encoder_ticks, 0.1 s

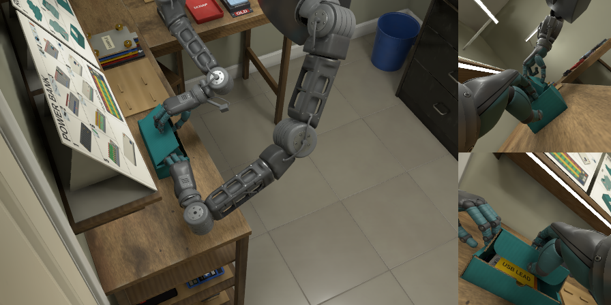R joints 72 -1 -106 93 7 -95 108, 506 134 904, 47 -2 -88, 88 -5 48, 27, tips 15 27 124, 23 69 125, 6 69 125, -10 41 62. L joints 31 29 -15 48 118 -100 -111, 529 254 856, 6 -77 -63, 14 64 -76, 27, tips 15 -26 124, 21 -68 125, 4 -68 125, -13 -69 122. Torso joints 358. Base. Camera 773 1122 2110, -26 -54 -80, -90 43 0
2866,2032,837,3101,2133,972,3281,27,15,27,124,23,69,125,6,69,125,-10,41,62,2403,2379,1874,2594,3393,907,781,27,15,-26,124,21,-68,125,4,-68,125,-13,-69,122,358,0,0,2048

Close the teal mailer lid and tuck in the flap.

2809,2027,824,3092,2024,941,3282,14,15,30,123,23,67,124,6,68,124,-10,41,62,2396,2382,1874,2606,3389,917,786,24,15,-26,124,21,-63,125,4,-67,125,-13,-68,122,357,0,0,2048
